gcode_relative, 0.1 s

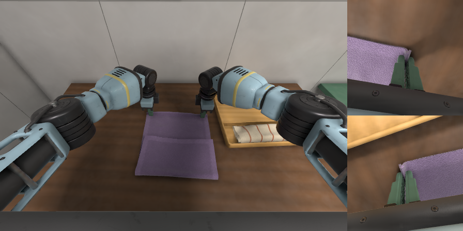R 626 -138 18, 0 0 -100, -100 3 0, 4. L 639 110 17, 0 0 -100, 100 -3 0, 4. Base. Head 0 50. Camera 165 0 559, 64 0 -77, 0 -100 0

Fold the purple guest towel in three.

T1 G91 G1 X-5.5 Y-0.2 Z17.0 A0.0 B0.0 C0.0 S0.0
T2 G91 G1 X-6.4 Y0.1 Z17.1 A0.0 B0.0 C-0.5 S0.0
